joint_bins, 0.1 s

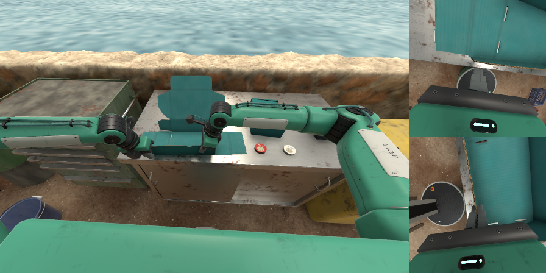R joints 82 25 -91 110 84 -71 -7, 484 34 945, -1 31 -95, 100 5 1, 2. L joints 108 66 -124 134 77 -58 71, 441 254 942, 19 -19 -96, 2 -98 20, 0. Torso joints 649. Base. Head 3 49. Camera 131 5 1437, 66 3 -75, 5 -100 0

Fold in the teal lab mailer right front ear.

128 128 128 128 128 128 128 0 126 123 130 117 137 129 120 0 128 128 128 128 128 128
